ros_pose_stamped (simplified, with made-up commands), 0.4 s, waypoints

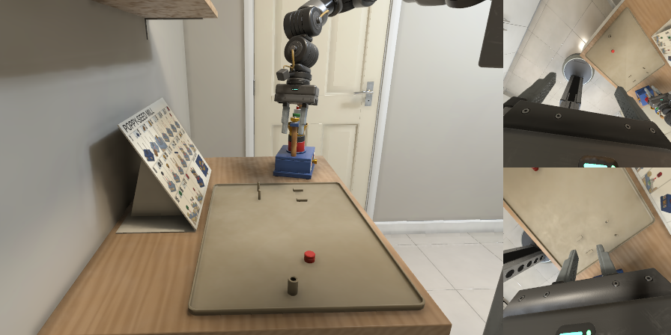R 326 -520 1064, 23 17 -96, 59 -81 0, 35. L 455 -50 1431, 0 0 -100, 0 -100 0, 110. Base. Camera 876 193 1275, -48 -81 -34, -86 51 -1
right_pose: {position: {x: 0.3258, y: -0.5199, z: 1.0638}, orientation: {x: -0.941, y: -0.307, z: -0.134, w: 0.045}}
right_gripper: {position: 0.0351}
left_pose: {position: {x: 0.4545, y: -0.0496, z: 1.4314}, orientation: {x: -1.000, y: 0.000, z: 0.000, w: 0.001}}
left_gripper: {position: 0.1100}
base: {forward: 0.0000, left: 0.0000, turn_left: 0.000}

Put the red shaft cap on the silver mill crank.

right_pose: {position: {x: 0.3924, y: -0.4013, z: 1.0090}, orientation: {x: -0.948, y: -0.294, z: -0.118, w: 0.037}}
left_pose: {position: {x: 0.4545, y: -0.0492, z: 1.4314}, orientation: {x: -1.000, y: 0.000, z: 0.000, w: 0.001}}
base: {forward: -0.0002, left: 0.0000, turn_left: 0.000}
